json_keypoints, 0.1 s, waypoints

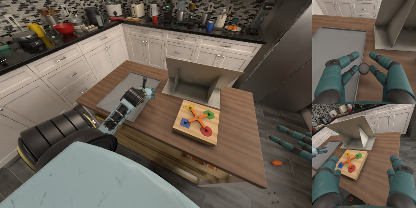R 463 -239 1113, 64 60 -47, 53 -80 -29, 112, tips 19 -66 131, 19 66 131, -19 66 131, -19 -66 131. L 485 358 962, 77 25 -59, 30 -95 0, 21, tips 19 19 131, 19 -18 131, -19 -20 132, -19 20 132. Base. Head 35 51. Camera 114 43 1433, 51 36 -78, 57 -82 0
{"right": {"points": [386.2, -310.9, 1169.6, 428.4, -186.3, 1131.9, 498.4, -291.1, 1093.8], "thumb": [18.6, -65.8, 131.2], "index": [18.6, 65.7, 131.2], "middle": [-18.6, 65.7, 131.2], "ring": [-18.6, -65.7, 131.2]}, "left": {"points": [392.8, 328.6, 1032.7, 491.5, 338.6, 962.3, 479.3, 377.5, 962.5], "thumb": [18.6, 18.9, 130.6], "index": [18.6, -18.1, 130.8], "middle": [-18.6, -20.5, 131.8], "ring": [-18.6, 20.3, 131.8]}, "base": [0.0, 0.0, 0.000], "head": [0.612, 0.890]}

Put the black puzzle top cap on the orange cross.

{"right": {"points": [386.5, -310.8, 1169.4, 428.7, -186.2, 1131.8, 498.8, -291.0, 1093.7]}, "left": {"points": [408.9, 182.0, 1052.5, 507.4, 172.9, 981.5, 502.8, 213.3, 981.5], "thumb": [18.6, 19.1, 130.7], "index": [18.6, -18.5, 131.0], "middle": [-18.6, -14.2, 129.2], "ring": [-18.6, 15.3, 129.8]}, "base": [-0.1, -0.2, -0.001], "head": [0.605, 0.891]}
